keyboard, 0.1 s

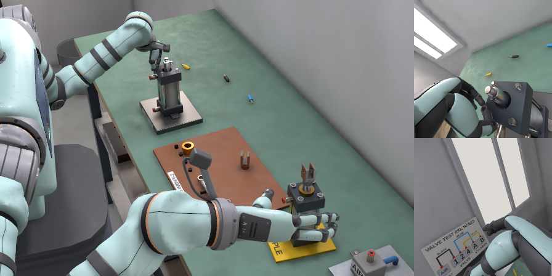R 113 575 565, 56 39 73, 80 -4 -59, 81, tips 13 -10 103, 18 89 104, 3 90 105. L -173 902 1476, 0 100 0, -18 0 -98, 5, tips 17 -26 89, 15 -51 91, 6 -37 60. Base. Camera 1066, -2 62 78, 100 3 0

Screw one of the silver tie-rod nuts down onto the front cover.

L> x5 thumb -1 -1 0
